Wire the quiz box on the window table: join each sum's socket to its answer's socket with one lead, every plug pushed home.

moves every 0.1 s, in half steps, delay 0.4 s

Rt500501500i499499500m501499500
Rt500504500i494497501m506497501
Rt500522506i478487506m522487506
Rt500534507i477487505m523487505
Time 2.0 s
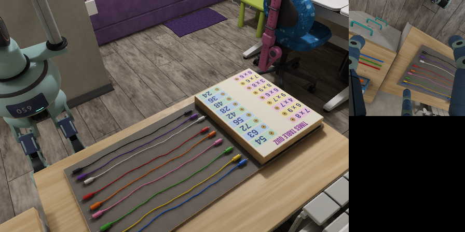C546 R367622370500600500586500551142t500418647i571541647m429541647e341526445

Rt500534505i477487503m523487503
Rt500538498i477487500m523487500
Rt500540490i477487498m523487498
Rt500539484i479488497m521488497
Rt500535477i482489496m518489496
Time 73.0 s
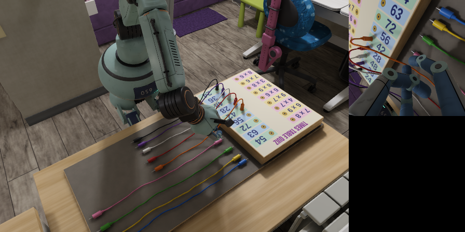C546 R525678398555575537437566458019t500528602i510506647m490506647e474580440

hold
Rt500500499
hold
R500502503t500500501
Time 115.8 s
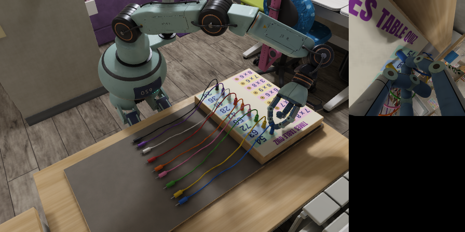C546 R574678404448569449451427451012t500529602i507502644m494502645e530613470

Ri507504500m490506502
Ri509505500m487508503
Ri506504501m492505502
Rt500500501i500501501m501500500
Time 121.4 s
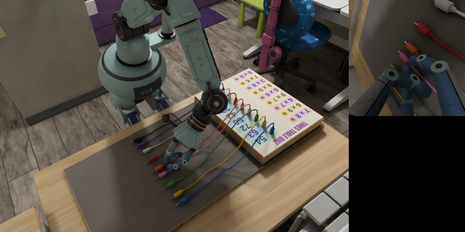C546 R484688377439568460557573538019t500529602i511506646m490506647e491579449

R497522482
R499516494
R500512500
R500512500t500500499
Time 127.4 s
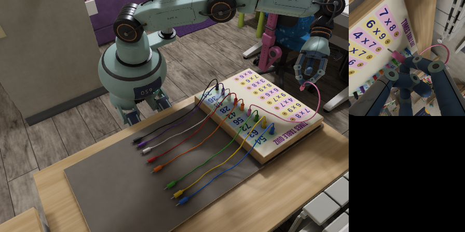C546 R603663431468570436470428437012t500529603i506500643m493499643e538613489

R487502471
R493498487
R497500495
hold
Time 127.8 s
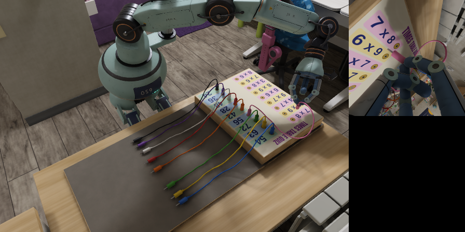C546 R598672421468570436469428438012t500529603i506500643m493499643e535611483

hold
hold
hold
R499502502481500510500
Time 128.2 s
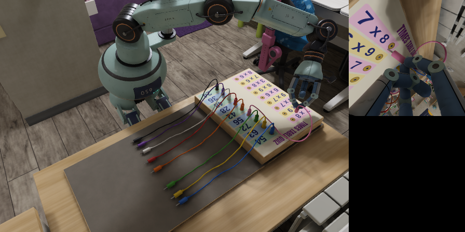C546 R597671419468570436469428438012t500529603i506500643m493499643e535610482

R499506502461500520500
R501508506454500522500
R497506503458500520500
R497504503471500513500
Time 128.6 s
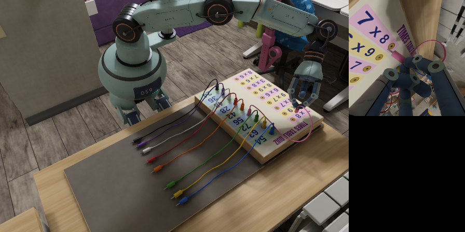C546 R596671419467565432471424441012t500529603i506500643m493499643e536612483

R499502502
hold
hold
hold
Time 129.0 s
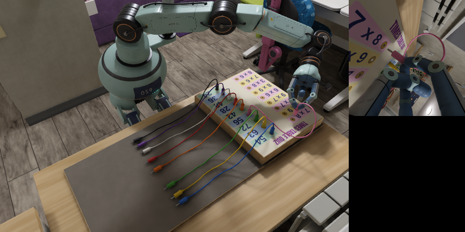C546 R596672419459539417482408465012t500529603i506500643m493499643e539624488

hold
R501508498499500502500
R501514498
R497518497
R492514494
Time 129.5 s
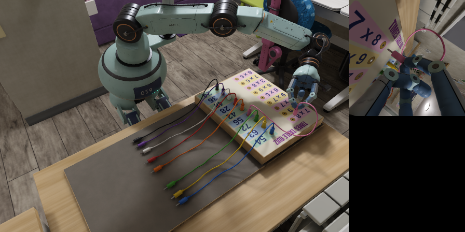C546 R596672419459538417483408466012t500529603i506500643m493499643e540625488

R494512495
R500512500
hold
hold
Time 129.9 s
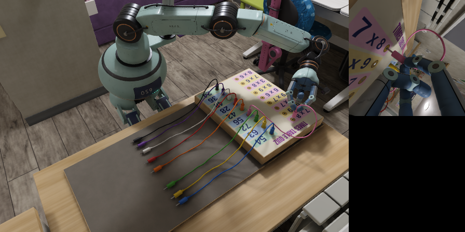C546 R595675418459537417483407467012t500529603i506500643m493499643e540627488

R500504500
hold
hold
R503510503
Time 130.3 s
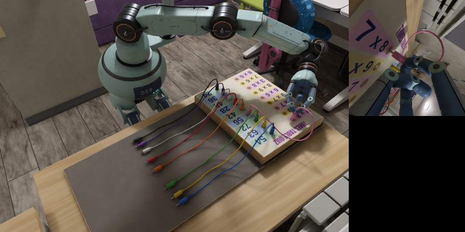C546 R595676418459537417483407467012t500529603i506502643m493501643e540628488

R503516505
R503520505
R503520505
R502522504
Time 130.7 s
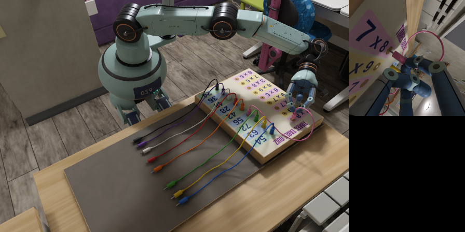C546 R595677419459537417483407467012t500529603i505503644m493502643e540628488

R500522503t500499499i491493494m511492492
R502518501
R502510501
R500498497i491491494
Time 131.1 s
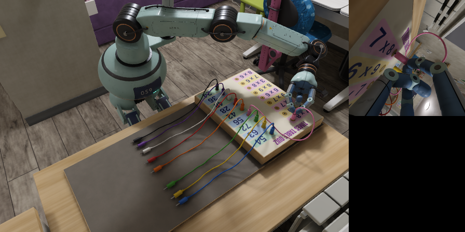C546 R596680420459537417483407467015t500529603i506507644m493505644e540631489

R497488495
R497490495
hold
R500498500
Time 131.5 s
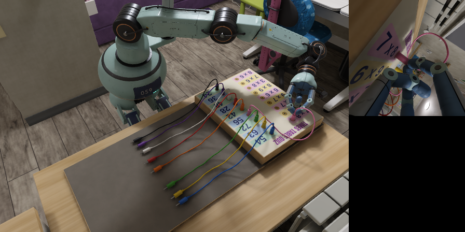C546 R596680420459537417483407467013t500528602i505505644m493504644e540632489

hold
Ri508505503m494504501
Rt500500499i514509505m490506502
Ri516510506m487508503
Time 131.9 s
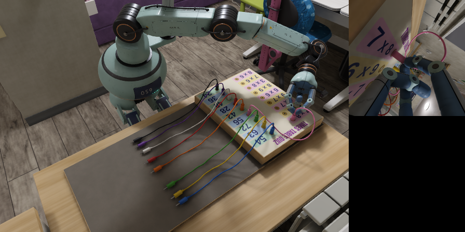C546 R596678419459537417483407467011t500528602i506500643m493499643e540630488

Ri508506503m495504502
Ri497500500m503501502
Rt500500501i492497498m506499501
Ri492497498m506499500
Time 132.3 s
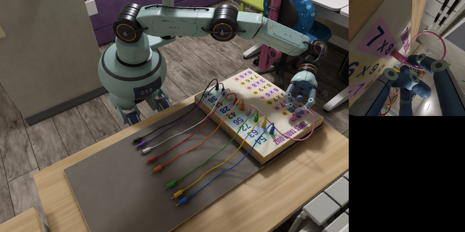C546 R596678419459537417483407467025t500528601i517507648m485504644e540630488

Rt500501501m504500500
hold
hold
R506484512
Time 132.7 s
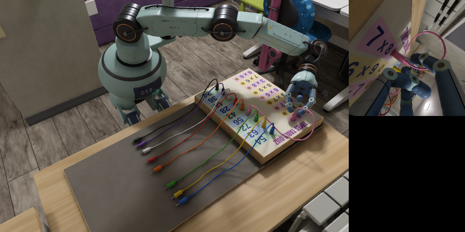C546 R596678419459537417483407467021t500528602i513506647m488505646e540630488

R509462523502500501500
R502436520503498505500
R491416505508496509500t500499499
R474408487516494521500
R461416471523490535500
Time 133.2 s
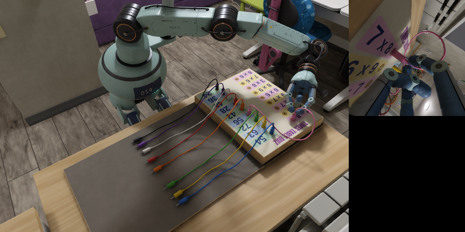C546 R597676421459538417483407466019t500529602i511506646m490506646e540628489

R448438460528486541500
R441460455531484541500t500501501
R435474450534484541500
R434486451532484539500
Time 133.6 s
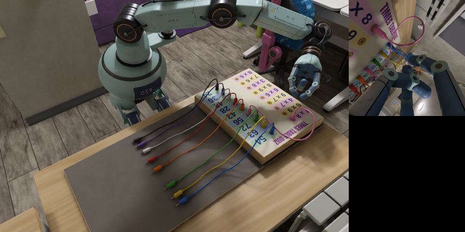C546 R593658420458540419496410458018t500528601i511506646m490506646e536610487

R431492449532484539500
R431498449532482539500
R432500450535482539500t500499499
R432498450534482538500
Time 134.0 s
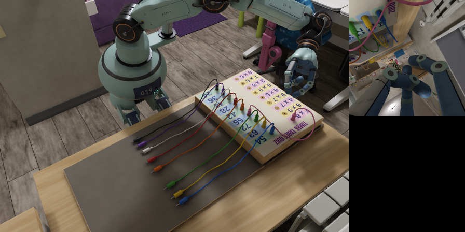C546 R580650411454545423529426439019t500529602i511506646m490506646e527594480

R432498450535480536500
R432500450536480535500
R432498447536478535500
R432498450536478535500t500500501
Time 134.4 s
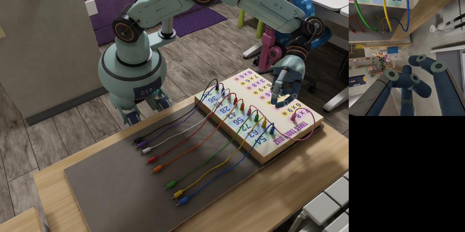C546 R564649400451550429556456430019t500528601i511506646m490506646e519586473

R432500450535478533500
R432500447538476533500
R431500449539476532500
R432498450537476530500
